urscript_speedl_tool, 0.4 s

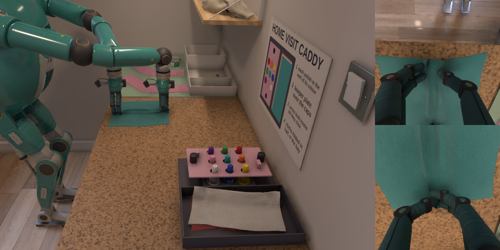R -85 615 1143, 0 100 1, -4 -1 100, 0, tips 0 -5 140, 12 -6 142, -12 7 143. L -281 613 1135, 1 100 -1, -4 1 100, 22, tips 0 8 146, 12 -33 146, -12 -30 147. Base. Camera 1411, 1 52 85, 100 -3 0

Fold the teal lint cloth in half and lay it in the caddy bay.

speedl(in_tool([0.000, 0.000, 0.000, 0.00, 0.00, 0.00]), a=5) # right
rq_move(255) # right
set_thumb([0.000, 0.003, -0.002]) # right
set_index([0.000, -0.003, -0.002]) # right
set_middle([0.000, -0.003, -0.001]) # right
speedl(in_tool([0.000, 0.000, 0.000, 0.00, 0.00, 0.00]), a=5) # left
rq_move(255) # left
set_thumb([0.000, -0.039, -0.025]) # left
set_index([0.000, 0.039, -0.008]) # left
set_middle([0.000, 0.038, -0.011]) # left
set_base([0.000, 0.000, 0.000])
